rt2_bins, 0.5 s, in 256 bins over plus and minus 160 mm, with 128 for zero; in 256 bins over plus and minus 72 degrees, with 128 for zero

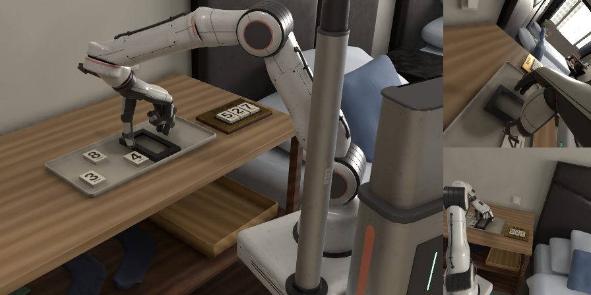R 559 248 42, -2 0 -100, 31 -95 0, 95, tips 21 8 177, 34 125 178, 9 125 178, -14 57 94, -31 55 84. Base. Camera -770 776 785, 76 -44 -48, -49 -87 1

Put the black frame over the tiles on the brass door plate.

0 128 128 119 128 128 128 77 128 128 128 128 128 128 128 128 128 128 128 128 128 128 128 128 128 128
